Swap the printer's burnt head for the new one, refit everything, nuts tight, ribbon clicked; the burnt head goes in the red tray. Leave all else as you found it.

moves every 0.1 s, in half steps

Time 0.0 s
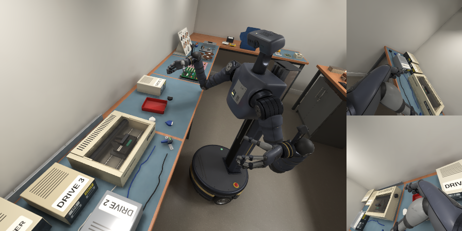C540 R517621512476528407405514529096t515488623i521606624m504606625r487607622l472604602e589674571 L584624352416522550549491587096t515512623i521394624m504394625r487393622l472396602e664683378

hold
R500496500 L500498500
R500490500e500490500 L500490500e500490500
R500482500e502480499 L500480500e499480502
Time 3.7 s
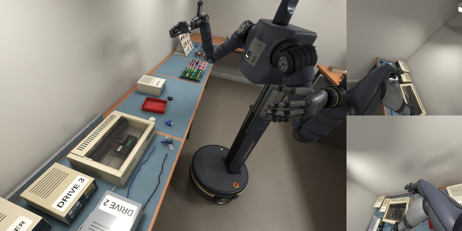C540 R517560512476528407405514529096t515488623i521606624m504606625r487607622l472604602e589613571 L584563352416522550549491587096t515512623i521394624m504394625r487393622l472396602e664622378

L500498500 B500500506
B500500515
B500500526
L502500499 B500500536
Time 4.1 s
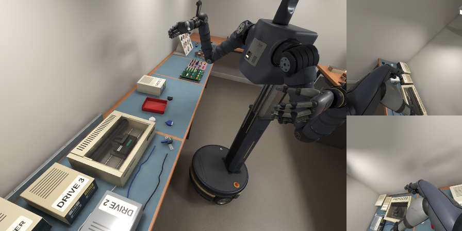C540 R516560507480528406404514525096t515488623i521606624m504606625r487607622l472604602e585613568 L588563350414522546545491589096t515512623i521394624m504394625r487393622l472396602e668621378

R499498496 B500500545
B500500552
B500500559
L501500498 B500500566
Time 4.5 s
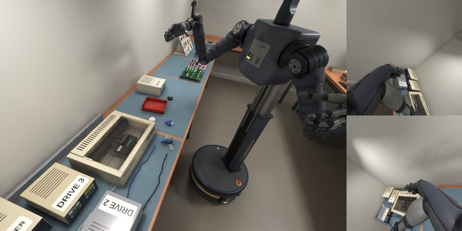C540 R512560489492528404402514512096t515488623i521606624m504606625r487607622l472604602e570612558 L605563343409522535533491594096t515512623i521394624m504394625r487393622l472396602e682621383

R501500498 B500500571
L503498499 B500500575
B500500578
B500500579
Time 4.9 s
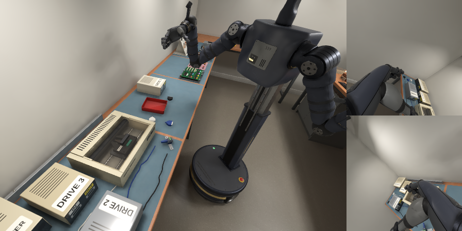C540 R511560455516528406402514487096t515488623i521606624m504606625r487607622l472604602e552613538 L638563337403522511509491599096t515512623i521394624m504394625r487393622l472396602e700621394

B500500579
B500500578
B500500575
B500500571
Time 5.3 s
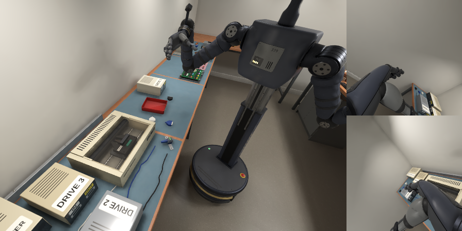C540 R518560424538528412408514464096t515488623i521606624m504606625r487607622l472604602e538613514 L670563340403522487485491598096t515512623i521394624m504394625r487393622l472396602e717621409

B500500566
B500500560
L498500501 B500500553
R499500503 B500500544
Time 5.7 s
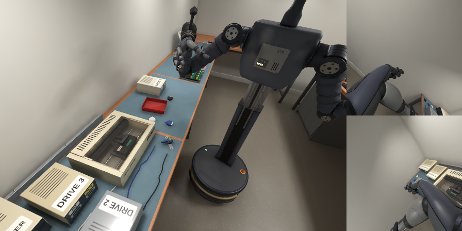C540 R529560401554528421416514448096t515488623i521606624m504606625r487607622l472604602e531612494 L693563347407522469467491594096t515512623i521394624m504394625r487393622l472396602e726621424

B500500535
B500500526
L497500499 B500500516
R497500503 B500500506
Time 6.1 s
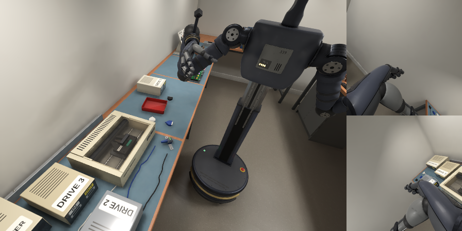C540 R535560392561528426421514441096t515488623i521606624m504606625r487607622l472604602e530613484 L704563351410522462459491591096t515512623i521394624m504394625r487393622l472396602e730621431

B504500501
B511500500
L497500497 B519500499
B527500499
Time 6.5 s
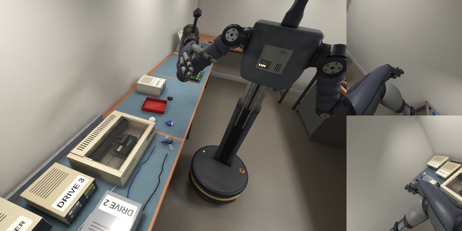C540 R533559389561528426421514441096t515488623i521606624m504606625r487607622l472604602e528613480 L702563348410522461459491591096t515512623i521394624m504394625r487393622l472396602e728621427

B534500500
B541500500
B547500500
B552500500
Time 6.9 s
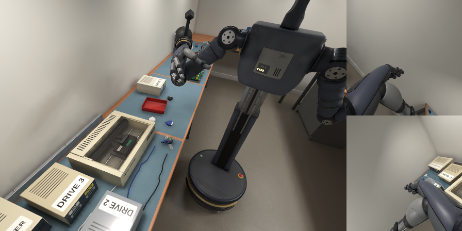C540 R525560376561528426421514441096t515488623i521606624m504606625r487607622l472604602e519613465 L694563335410522461459491591096t515512623i521394624m504394625r487393622l472396602e719621412

B557500500
B562500500
B565500500
B567500500
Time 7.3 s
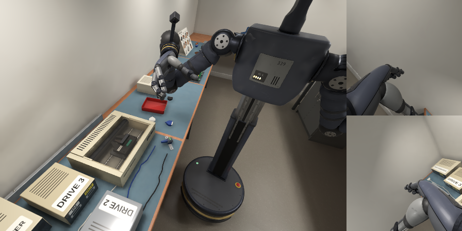C540 R510560350561528426421514441096t515488623i521606624m504606625r487607622l472604602e505613442 L679563309410522461459491591096t515512623i521394624m504394625r487393622l472396602e705621389

B569500500
B570500500
B570500500
B569500500
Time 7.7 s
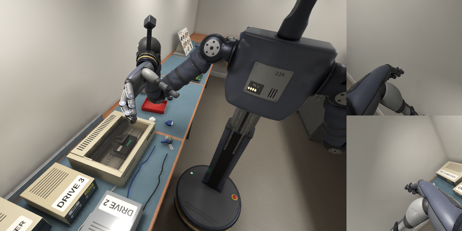C540 R496560327561528426421514441096t515488623i521606624m504606625r487607622l472604602e489613416 L665563286410522461459491591096t515512623i521394624m504394625r487393622l472396602e689621362

B567500500
B564500500
B560500500
B556500500
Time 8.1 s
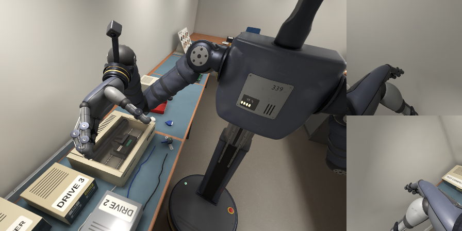C540 R481560301561528426421514441096t515488623i521606624m504606625r487607622l472604602e475613391 L650563260410522462459491591096t515512623i521394624m504394625r487393622l472396602e675621338

B551500499
B546500499
B539500500
B532500500
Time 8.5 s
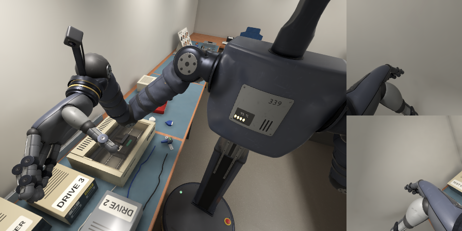C540 R469560280561528426421514441096t515488623i521606624m504606625r487607622l472604602e464613373 L637563239410522462459490591096t515512623i521394624m504394625r487393622l472396602e664621320

B524500500
B517500500
B509500500
B503500499
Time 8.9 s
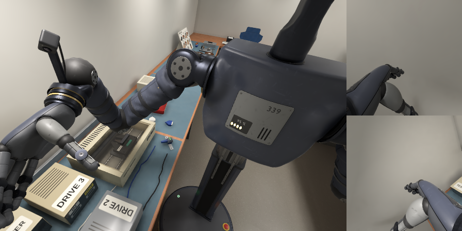C540 R465560274561528426421514441096t515488623i521606624m504606625r487607622l472604602e460613366 L633563233410522462459490591096t515512623i521394624m504394625r487393622l472396602e660621313

B500500494
B500500487
B500500478
B500500471
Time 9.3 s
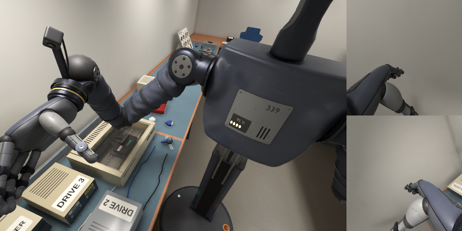C540 R463560277559528424419514443096t515488623i521606624m504606625r487607622l472604602e461613371 L631563232409522464461491592096t515512623i521394624m504394625r487393622l472396602e659621310

L495500498 B500500464
R499500503 B500500458
B500500451
B500500446
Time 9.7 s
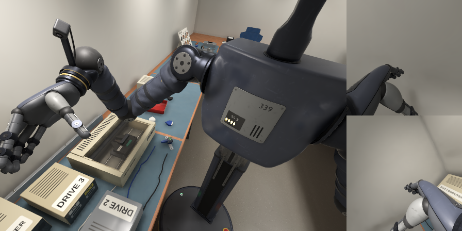C540 R455560291549528418413514453096t515488623i521606624m504606625r487607622l472604602e464613385 L616563226406522475472491596096t515512623i521394624m504394625r487393622l472396602e653621299

R498500501 B500500440
R498500501 B500500435
B500500431
B500500427
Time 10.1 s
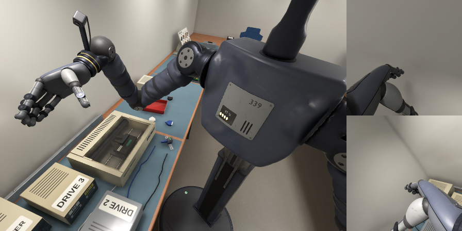C540 R445560318531528409405514473096t515488623i521606624m504606625r487607622l472604602e473613406 L588563220403522496494491599096t515512623i521394624m504394625r487393622l472396602e641621285

B500500424
L499500501 B500500421
B500500420
B500500418
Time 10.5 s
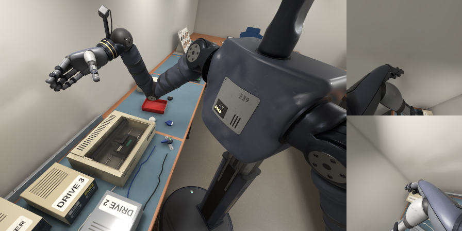C540 R440560350508528404401514496096t515488623i521606624m504606625r487607622l472604602e489613429 L556563221404522519518491598096t515512623i521394624m504394625r487393622l472396602e623621271

B500500417
B500500417
B500500419
B500500420
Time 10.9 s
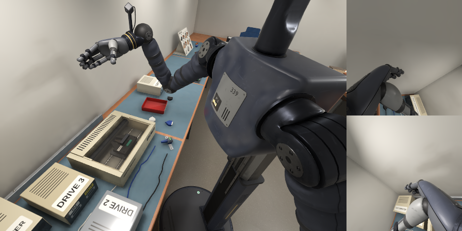C540 R445560384484528406403514521096t515488623i521606624m504606625r487607622l472604602e511613448 L523563230412522543542491590096t515512623i521394624m504394625r487393622l472396602e602621262

B500500422
B500500425
B500500429
B500500433
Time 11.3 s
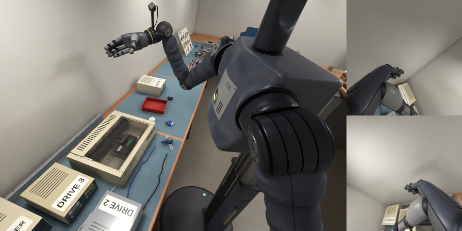C540 R456560413462528412411514543096t515488623i521606624m504606625r487607622l472604602e535613460 L497563245424522562561491578096t515512623i521394624m504394625r487393622l472396602e580621258

B500500437
B500500442
L502500498 B500500448
B500500455
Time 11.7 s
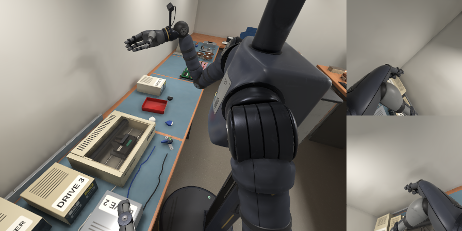C540 R469560434447528420420514558096t515488623i521606624m504606625r487607622l472604602e556613465 L479563261437522574575491566096t515512623i521394624m504394625r487393622l472396602e563621258

B500500461
B500500468
R498500498 L500500498 B500500475
B500500483
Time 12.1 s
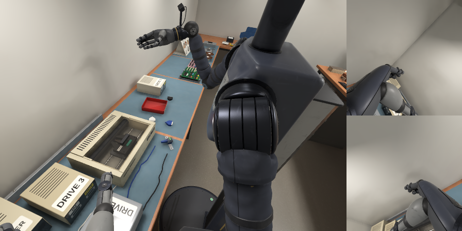C540 R477560443440528425426514565096t515488623i521606624m504606625r487607622l472604602e567613467 L471563270444522580580491559096t515512623i521394624m504394625r487393622l472396602e554621260

L502500498 B500500490
R500498498
hold
R500500498
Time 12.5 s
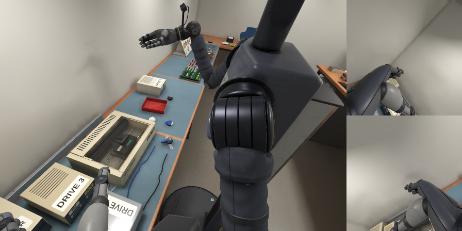C540 R479560446438528427428514567096t515488623i521606624m504606625r487607622l472604602e569612467 L469563272446522581582491557096t515512623i521394624m504394625r487393622l472396602e552621260

hold
hold
hold
E496512
E489538
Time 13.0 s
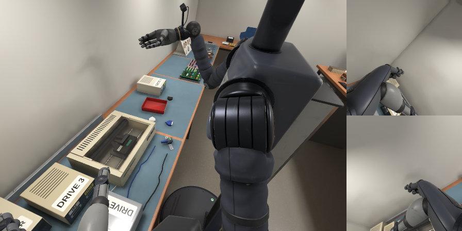C540 R479560445438528427427514567096t515488623i521606624m504606625r487607622l472604602e569612467 L469563272446522581582491557096t515512623i521394624m504394625r487393622l472396602e553621260

E480567
E475584
E476580
E483555
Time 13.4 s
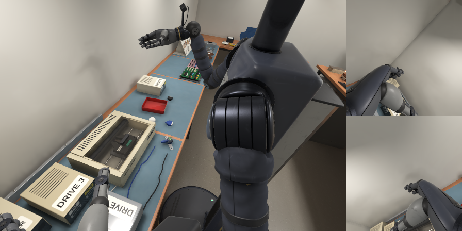C540 R479560445438528427427514567096t515488623i521606624m504606625r487607622l472604602e569613467 L469563272446522581582491557096t515512623i521394624m504394625r487393622l472396602e553621260

hold
hold
hold
hold
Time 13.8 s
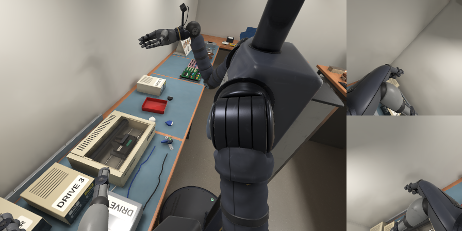C540 R479560445438528427427514567096t515488623i521606624m504606625r487607622l472604602e569613467 L469563272446522581582491557096t515512623i521394624m504394625r487393622l472396602e553621260

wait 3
Li499500500m500505500r500501500
Li497500500m500529496r500518501l500505503
Li495500500m501554477r501547490l503533506
Li495500500m502553460r502563461l507560489
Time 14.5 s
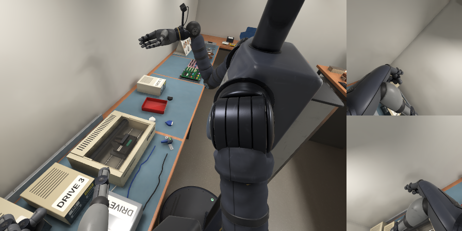C540 R479560445438528427427514567096t515488623i521606624m504606625r487607622l472604602e569613467 L469563272446522581582491557088t515512623i518395624m504424620r488414622l472405607e553621260

Lm502532455r502545449l507558460
Lm501511470r501519456l502531454
Lr501503480l501507471
Lr501501494l500499489
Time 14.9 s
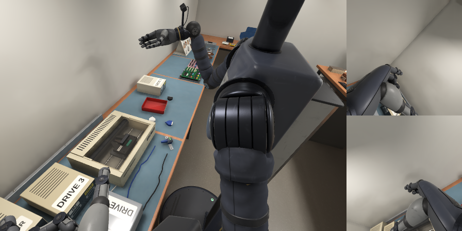C540 R479560445438528427427514567096t515488623i521606624m504606625r487607622l472604602e569613467 L469563272446522581582491557072t515512623i515395624m506456575r490460569l478461564e553621260

Lr500500498l501500495
Rm500499500 Lr500500498l500499497
Ri498500500m500488501r500494501l500499500 Ll501500498
Ri496500500m500457488r500467498l502482507
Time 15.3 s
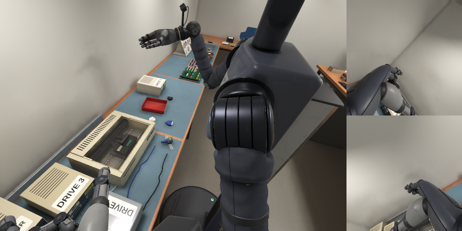C540 R479560445438528427427514567096t515488623i520606624m504599626r487603622l472603603e569613467 L469563272446522581582491557072t515512623i515395624m506456575r490460566l479461560e553621260

Ri495500500m502442464r502438474l505451500
Rm502455454r502444453l507437475
Ri498500500m502479465r503468451l505455455
Rm501495484r502492471l503483458
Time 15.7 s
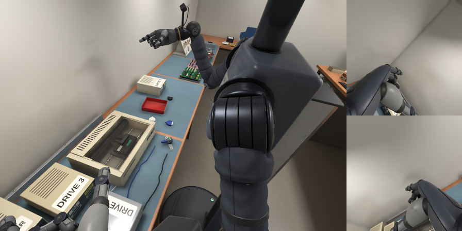C540 R479560445438528427427514567072t515488623i516604624m506544580r490540575l478538573e569613467 L469563272446522581582491557072t515512623i515395624m506456575r490460566l479461559e553621260

Rm500498493r500499490l500499479
Rm500500495l501500496
Rr500501496l501500497 Lt500499500i500502501
R494506495504498501500r500500498l501500498 L492504500498500501500t500491502i500515502
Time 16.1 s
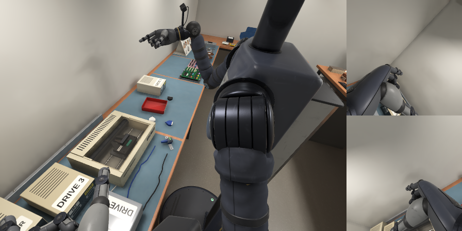C540 R479560445438529427427514567072t515488623i516605624m506544574r490540568l479538561e569613467 L469563272446522581582491557071t515511623i515396624m506456575r490460566l479461559e553621260

R484518488513492502500r500500498 L479510500494500502500t500489501
R469534474526486502500r500500499l500501499 L455524504489500504500t500491501i500507501
R453552462540478502500 L427538506482500503500t500481501i500513501m500500498r500499499l500499499
R443566453549474503500 L414548512476500503500t500497500i500502500m501500500r500499500l500499500
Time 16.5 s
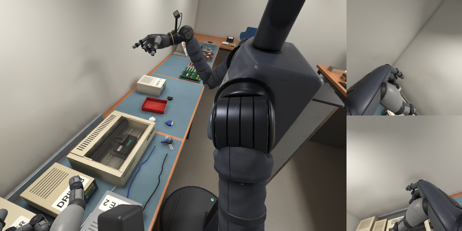C540 R473567440445542427420500560072t515488623i516605624m506544574r490540567l479539559e568612467 L460568273446527580582497557051t515499625i515409626m506456574r490460566l479461559e549622261

R442574447554470506500 L414556519472500505500t500497499i500501499
R449578443557468507500 L418562526468502506500t500490499i500507499m500501500
R455580443557468509500 L425568534466504506500t502465495i503532496m500500497r500500497l500500498
R461582441557466509500 L432570542463506508500t500502500i500497500m499500500r500501500l500501500
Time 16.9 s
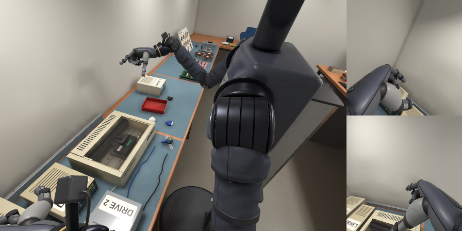C540 R461588427460571442409473530072t515488623i516605624m506544574r490540567l479539559e563612466 L440584280447545572584516552017t516476623i517431625m506457572r490459564l479460558e544624262

R465582442555466510500 L439574546460508506500m500500501
R470582444554466510500 L449576552460510506500t499522501m500500502r500500502l500500501
R474584445556464512500 L457578557461512508500
R481584445556464512500 L467580563457516509500
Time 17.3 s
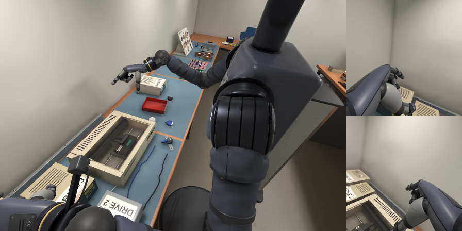C540 R455607415466588467409461490072t515488623i516605624m506544574r490540567l479539559e558612465 L429602291450562560586534537047t515496624i515410626m506457574r490460566l478461559e541625264

R487582445554462512500 L475580567455518510500
R492580448552462513500 L484582570455520512500
R493578452551462515500 L495580571458522513500
R498578454549460516500 L504578574459526515500
